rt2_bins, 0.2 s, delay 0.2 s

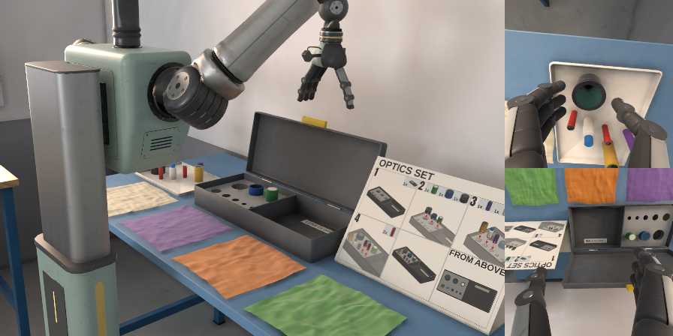R 502 -247 409, 0 0 -100, 0 100 0, 126, tips 0 -75 145, 23 74 147, 0 74 147, -23 74 147. L 487 551 70, -1 0 -100, 100 -5 -1, 70, tips 0 45 145, 23 -43 146, 0 -43 146, -23 -43 147. Base. Camera -597 -1107 647, 66 69 -30, 73 -69 2

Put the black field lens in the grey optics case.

0 128 128 128 128 128 128 0 128 128 128 128 128 128 128 128 128 128 128 128 128 128 124 128 128 128 112 128 128 128 128 128 128 128 128 128 128 128 128 128 128 128
